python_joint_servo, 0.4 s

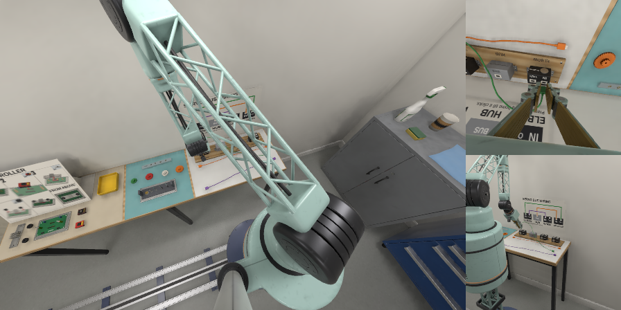R joints -26 61 133 19 -48 7, 683 225 106, 56 0 -83, -2 100 -1, 15. Torso joints 354. Base. Head -17 58. Camera 46 189 968, 51 -16 -85, -30 -95 0
arm.servo_j([-0.450, 1.070, 2.328, 0.333, -0.831, 0.130])
arm.gripper.move(0.015)
torso.move(0.354)
base.move(0.000, 0.000, 0.000)
head.move(-0.304, 1.009)

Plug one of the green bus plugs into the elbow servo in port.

arm.servo_j([-0.449, 1.090, 2.320, 0.328, -0.843, 0.135])
arm.gripper.move(0.000)
